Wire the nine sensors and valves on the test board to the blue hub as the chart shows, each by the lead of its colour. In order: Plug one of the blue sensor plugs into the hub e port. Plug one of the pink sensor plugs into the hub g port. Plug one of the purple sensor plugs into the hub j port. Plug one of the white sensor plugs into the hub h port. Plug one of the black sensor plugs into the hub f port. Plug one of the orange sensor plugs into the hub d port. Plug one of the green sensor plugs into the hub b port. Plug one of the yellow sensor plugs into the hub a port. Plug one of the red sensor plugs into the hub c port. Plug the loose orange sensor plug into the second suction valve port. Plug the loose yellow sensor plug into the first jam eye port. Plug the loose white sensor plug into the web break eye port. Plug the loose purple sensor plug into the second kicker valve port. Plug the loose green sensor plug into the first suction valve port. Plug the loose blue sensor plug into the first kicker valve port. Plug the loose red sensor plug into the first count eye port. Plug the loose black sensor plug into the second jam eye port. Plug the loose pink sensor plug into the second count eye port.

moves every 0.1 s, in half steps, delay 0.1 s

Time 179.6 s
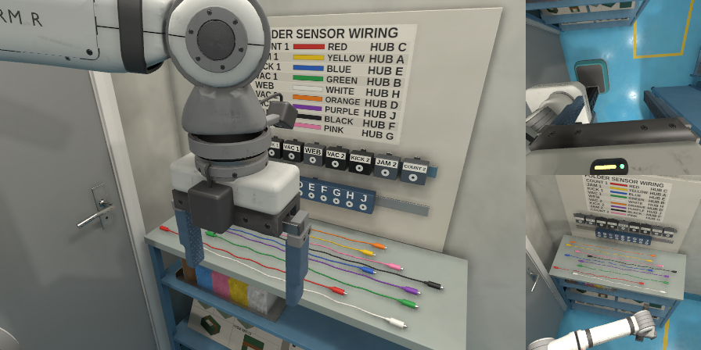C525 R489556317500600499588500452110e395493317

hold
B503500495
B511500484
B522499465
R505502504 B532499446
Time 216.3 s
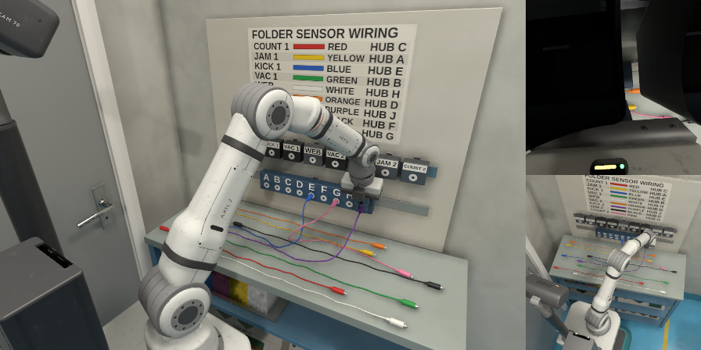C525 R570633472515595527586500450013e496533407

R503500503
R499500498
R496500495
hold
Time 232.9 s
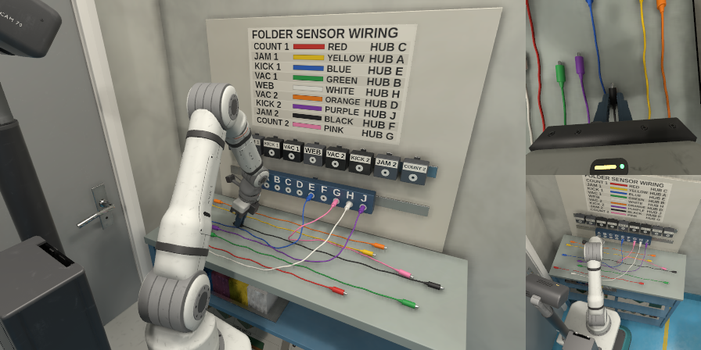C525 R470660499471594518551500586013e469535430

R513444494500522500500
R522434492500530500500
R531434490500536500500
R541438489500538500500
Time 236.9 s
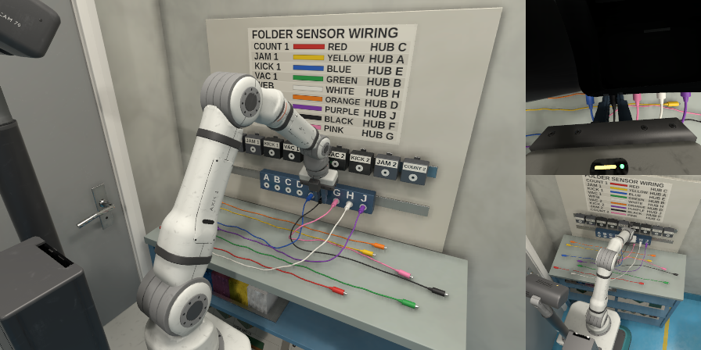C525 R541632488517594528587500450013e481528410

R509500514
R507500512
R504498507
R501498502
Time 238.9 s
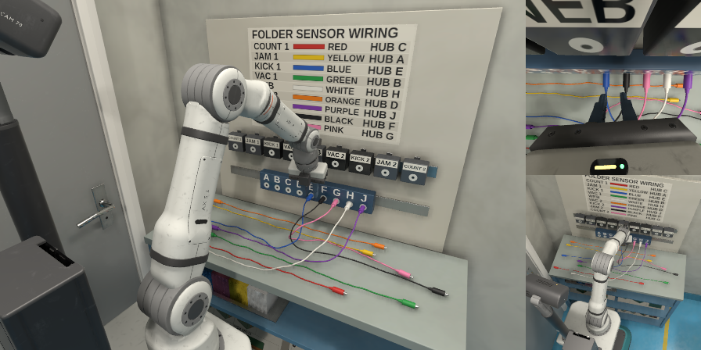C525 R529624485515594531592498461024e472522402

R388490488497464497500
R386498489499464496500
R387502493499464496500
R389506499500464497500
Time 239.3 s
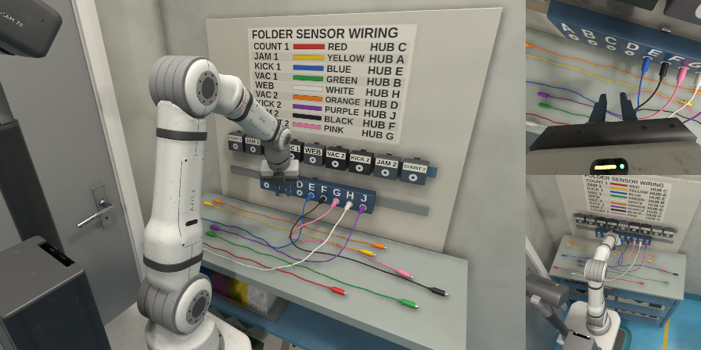C525 R506622482510594533599494486024e462518393

R389510508500464497500
R389514518500464497500
R393518528500464497500
R399520541500464497500
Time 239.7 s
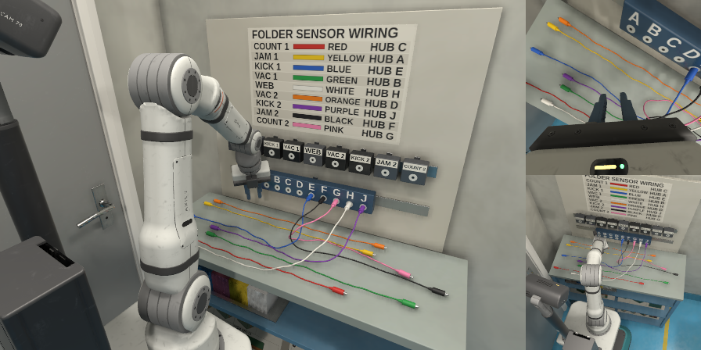C525 R486623483505594534599492509024e456516389

R404524550500464497500
R409528563503464497500
R417532572503464497500
R428534579503464497500
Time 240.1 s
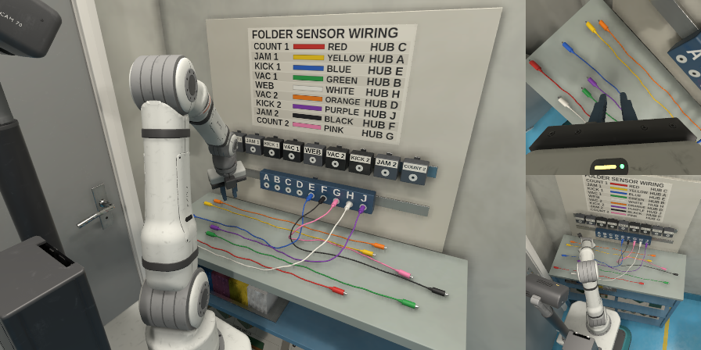C525 R463628493498594535592488537024e454518397

R436536585503464497500
R444538592503464497500
R452542595503464497500
R468544598504464499500
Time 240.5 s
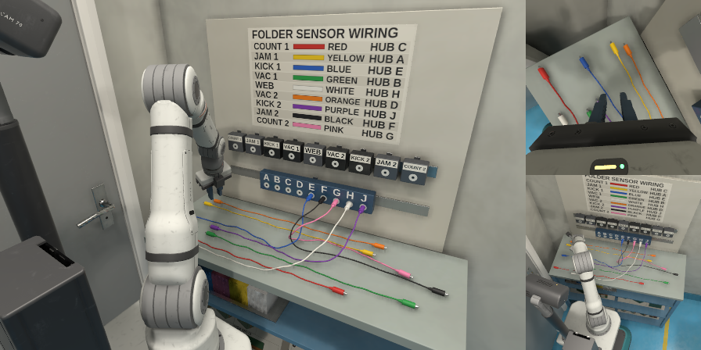C525 R449636509491593535579486559024e452524415

R480546598504466499500
R494544592506468498500
R503542584506470498500
R513534568504476499500
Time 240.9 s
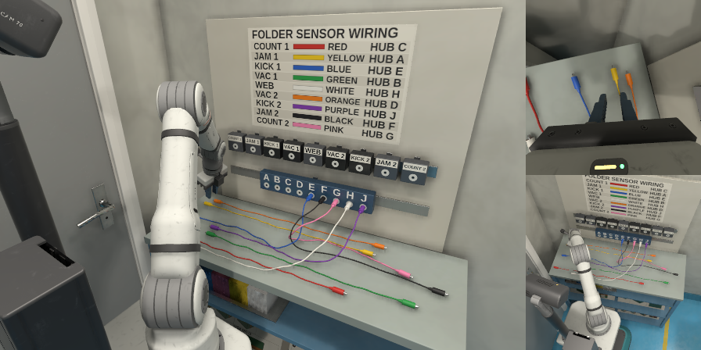C525 R444645529484593534562483576024e452535433

R517526551503482500500
R514516532502488499500
R510508518502494499500
R504504507
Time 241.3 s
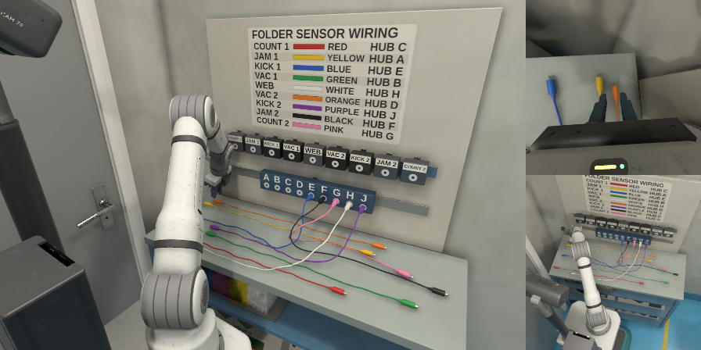C525 R446651540480592533551481584024e454544443

hold
hold
hold
hold
R500506500
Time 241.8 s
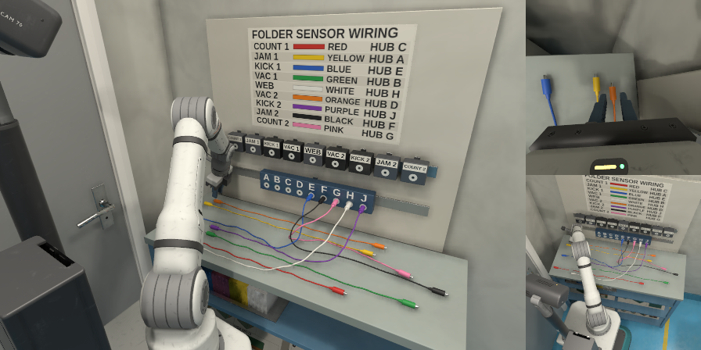C525 R447651541480592533550481584024e454545444

R501516502
R504532505500498500500
R505540506
R504534505
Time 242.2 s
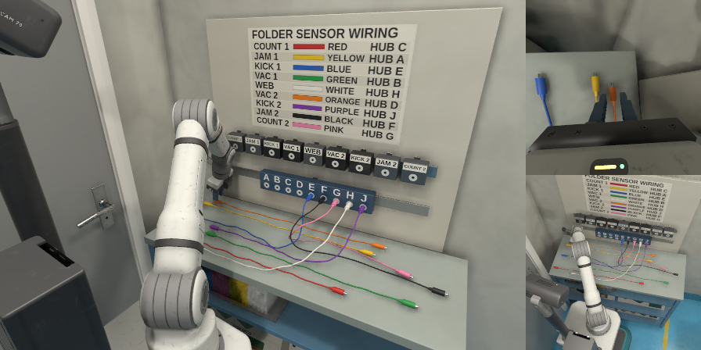C525 R447656541480592533549481585024e455547445

R500524503
R501510502
R500504500
hold
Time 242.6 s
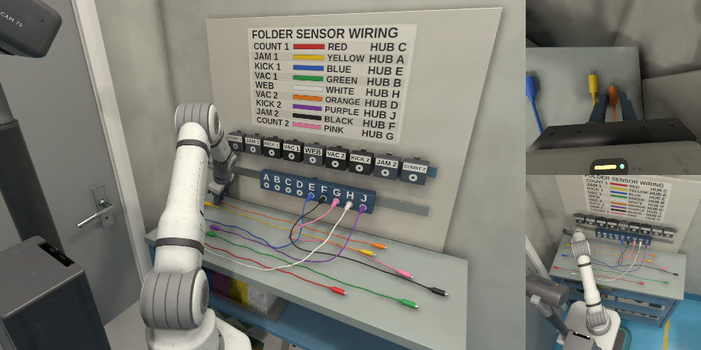C525 R447660542480592533549481585024e455550448

R500500500500500500476
hold
R500500500
hold
hold
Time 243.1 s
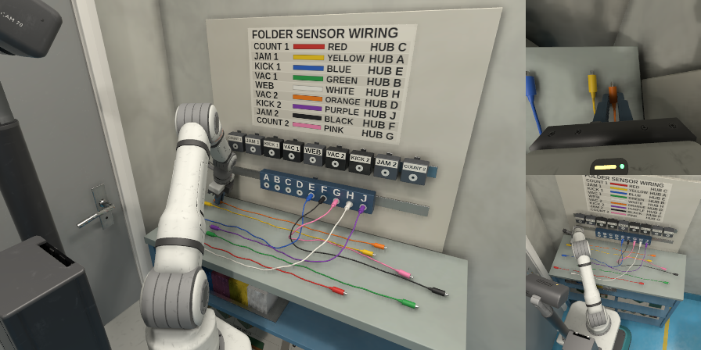C525 R447661542480592533549481585014e455550448

hold
R499490496500502500500
R494478490500504500500
R487462475498512501500
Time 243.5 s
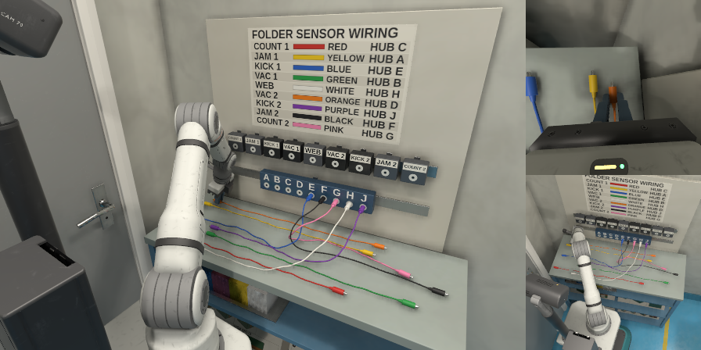C525 R447659541480592533550481584014e455549448

R479452460497522503500
R478452446497530503500
R484456435497536503500
R503460432495538504500
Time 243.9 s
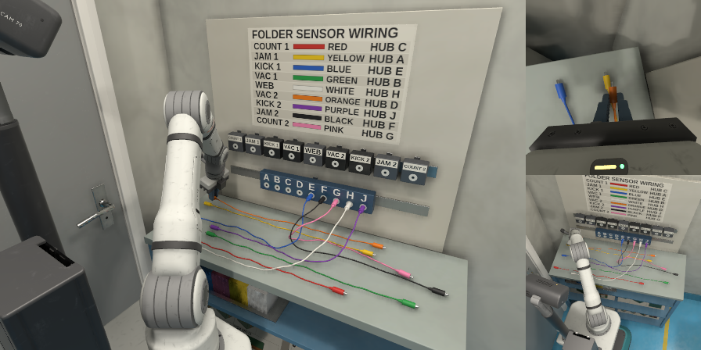C525 R443650533484592535564482575014e452541439

R527462433495540504500
R551466439495540504500
R564468446495540504500
R571470453495538504500
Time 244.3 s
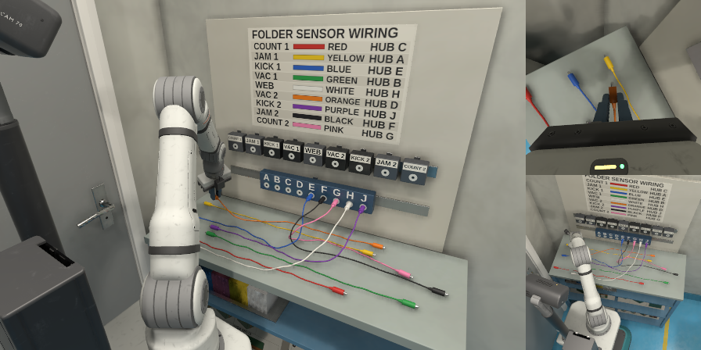C525 R448643521491593536581486557014e452531426

R576472457498538504500
R577472458498540504500
R579472460498540504500
R581472463498538504500
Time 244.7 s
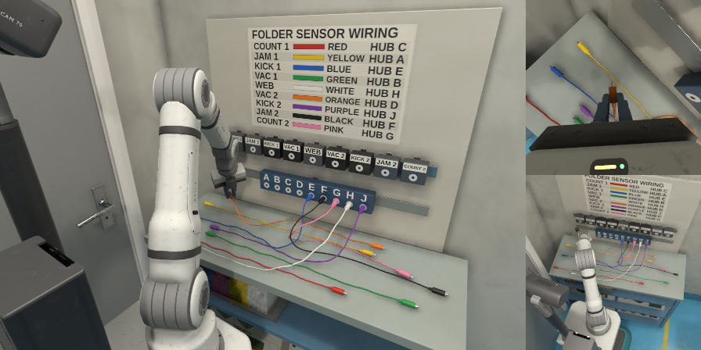C525 R466637510499593536595490529014e456525417

R581474463498538504500
R583474464498540504500
R583476464498540504500
R584478466498540504500
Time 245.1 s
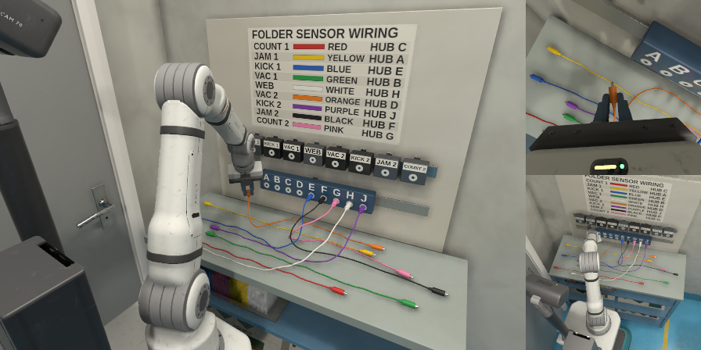C525 R483631503505594535600494501014e459522409

R585480467500538503500
R586482469501538504500
R586486472501538504500
R584496476501538504500
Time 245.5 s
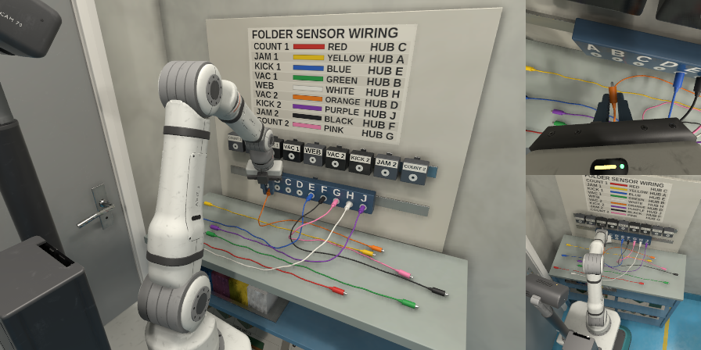C525 R500627496511594533596497474014e463521405

R581506481500536503500
R568516490501530502500
R551520499501520502500
R531520503501510502500
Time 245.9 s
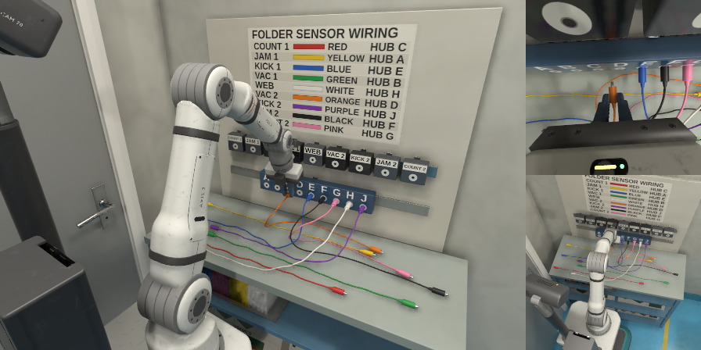C525 R516629493517594530588500452014e468523406

R517514504500504500500
R507508502
R501502502
hold
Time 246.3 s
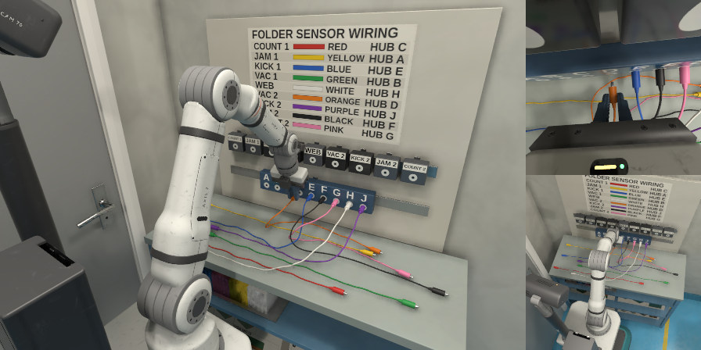C525 R519632494517594529586500449014e471524409

hold
hold
hold
R504500507
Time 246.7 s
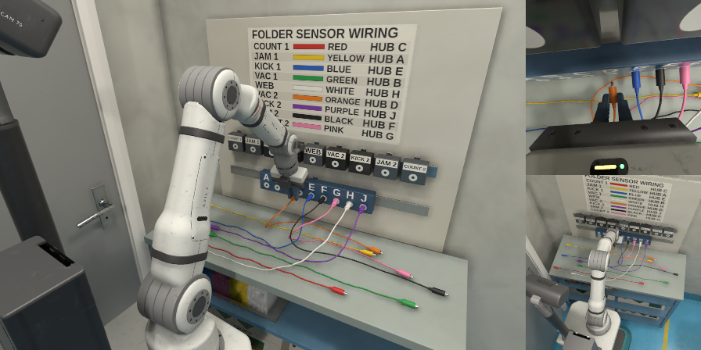C525 R519632494517594529586500449014e471524409

R507500512
R510500515
R509500514
R509500516
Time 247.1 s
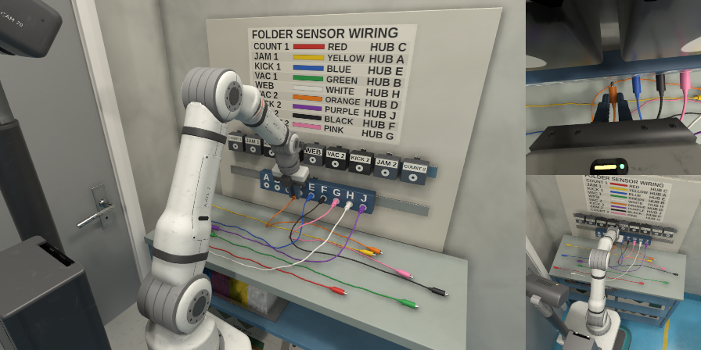C525 R521632496517594529586500450014e472525411

R510500518
R510500518500498500500
R510500518
R511500519
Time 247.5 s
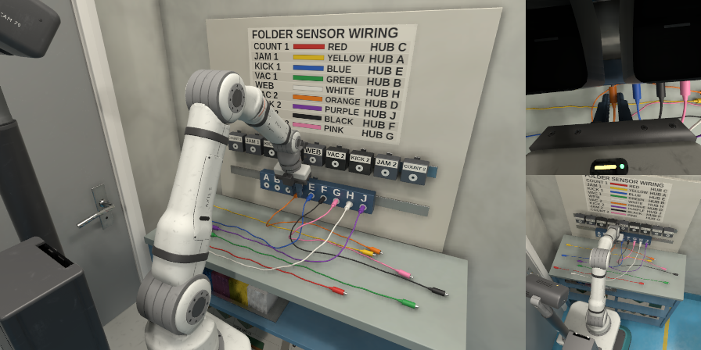C525 R522632499517594528587500450014e473527413

R509500516
hold
hold
R506498510
R501498504
